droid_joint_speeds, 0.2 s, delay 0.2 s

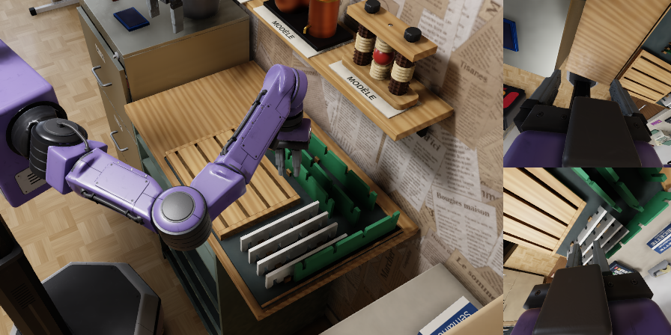R joints 68 80 123 99 -50 -136 33, 457 -494 179, -4 -17 -98, 55 -83 12, 24. L joints 142 2 40 74 2 -92 66, 537 40 284, 0 0 -100, 0 -100 0, 94. Torso joints 773. Base. Camera -134 -987 1019, 47 49 -74, 72 -69 0

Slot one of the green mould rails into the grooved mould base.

[0.16, -0.26, -0.22, -0.10, -0.41, 0.24, -0.67, 0.75, 0.00, 0.00, 0.00, 0.00, 0.00, 0.00, 0.00, 0.00, 0.002, 0.000, 0.000, 0.00]
